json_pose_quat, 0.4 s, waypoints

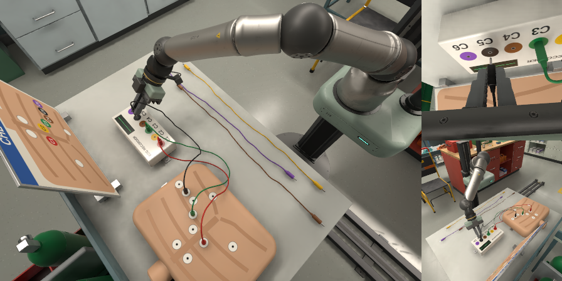R 636 -459 95, 63 -11 -77, 18 98 1, 11. Camera 766 24 741, -32 -32 -89, -74 67 2
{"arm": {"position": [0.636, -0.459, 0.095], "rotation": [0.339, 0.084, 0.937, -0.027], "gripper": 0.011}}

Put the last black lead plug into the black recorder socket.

{"arm": {"position": [0.636, -0.459, 0.087], "rotation": [0.339, 0.084, 0.937, -0.031], "gripper": 0.000}}
